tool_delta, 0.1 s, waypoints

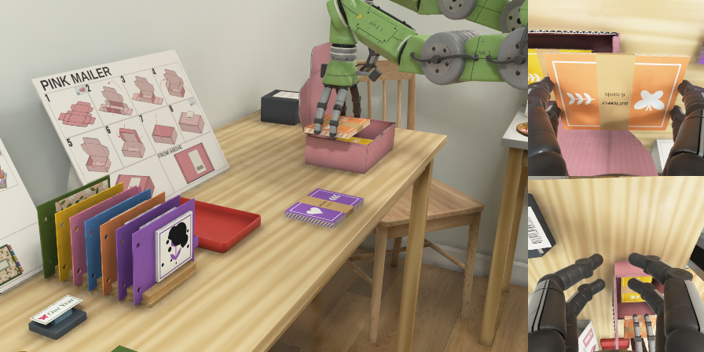R 262 316 1763, -5 99 -15, 89 -3 -46, 30, tips 19 -23 146, 18 23 147, -18 23 147, -18 -23 147. L 180 388 1437, -1 100 -2, -46 -2 -89, 126, tips 18 79 143, 18 -79 143, -18 -79 143, -18 80 143. Base. Camera 1278, 1 34 94, 100 -2 0

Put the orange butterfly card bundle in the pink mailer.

R500500500500500500501t500500500i500500500m500500500r500500500 L500437500501501500500t500472508i500545508m500549508r500451508 B500500500
